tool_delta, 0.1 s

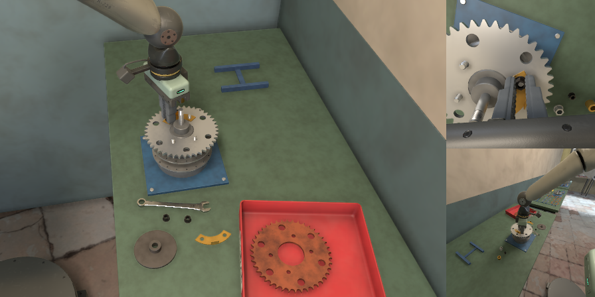R -95 656 720, 0 100 0, -60 0 80, 11. Camera 777, 3 73 69, 100 -4 0

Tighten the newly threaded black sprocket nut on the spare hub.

R500500498500500500510
